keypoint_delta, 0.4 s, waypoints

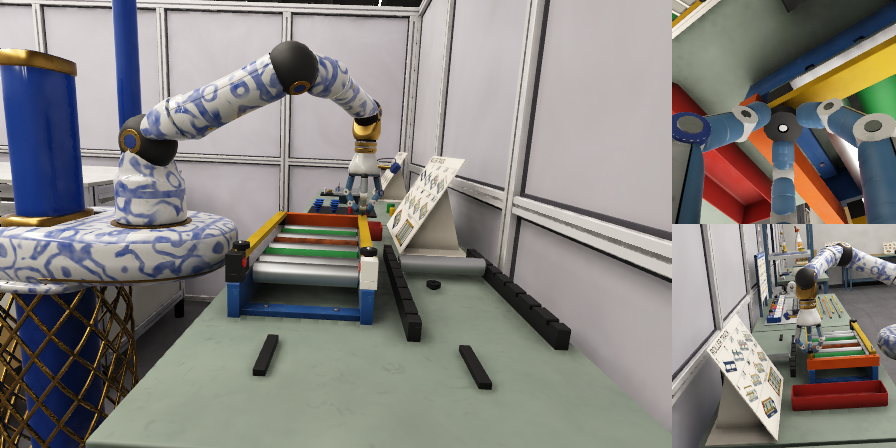R 80 163 1085, 1 100 1, -89 1 -45, 23, tips 0 -20 146, 16 10 145, -17 9 145. Base. Camera 286, 1 19 98, 100 -4 0

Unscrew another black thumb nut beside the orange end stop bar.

R500500500503500500493499499t500499500i501501500m499501500
